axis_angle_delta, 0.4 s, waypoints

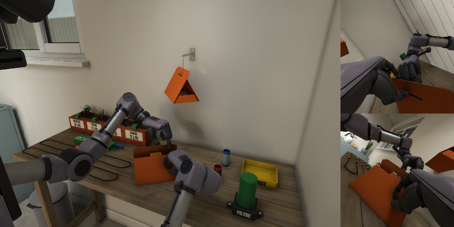R 605 -20 61, 32 58 -75, 36 66 66, 3, tips 15 33 124, 22 59 126, 5 44 74, -11 40 66, -27 38 59. L 642 18 130, -6 -46 -89, -4 89 -46, 18, tips 15 -23 124, 22 -70 126, 5 -44 74, -11 -40 66, -27 -38 59. Base. Camera 34 -374 549, 80 48 -36, 51 -86 -2

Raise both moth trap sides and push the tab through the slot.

right position: 0.2 0.2 -0.3; gripper: 0.4; thumb: 0.0 0.0 0.0; index: 0.0 0.2 0.0; middle: 0.0 0.0 0.0; ring: 0.0 0.0 0.0; little: 0.0 0.0 0.0
left position: 0.4 -0.2 -0.1; rotation: -0.72 0.40 0.57 0.1; gripper: 3.2; thumb: 0.1 1.1 0.0; index: 0.1 -0.7 0.0; middle: 0.0 0.0 0.0; ring: 0.0 0.0 -0.1; little: 0.0 0.0 0.0
base: 0.0 0.0 0.0
